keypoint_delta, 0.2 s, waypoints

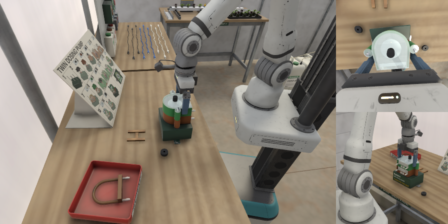R 65 438 585, 0 100 0, -15 0 99, 104. Base. Camera 575, 2 64 77, 100 -3 0

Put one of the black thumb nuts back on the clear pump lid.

R500465500499500500500500500 B500500500
